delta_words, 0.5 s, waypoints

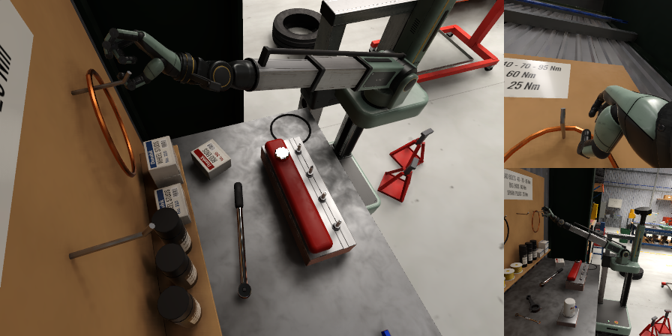R -261 358 450, -77 2 -64, -29 -90 32, 15, tips 17 26 107, 17 68 108, 6 43 74, -10 40 66. Camera 1011, 1 84 54, 100 -2 0

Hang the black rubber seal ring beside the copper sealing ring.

R right 117 down 71 away 81 tipaway 11 ccw 1 tipright 4t500500500i500500500m500500499r500500500
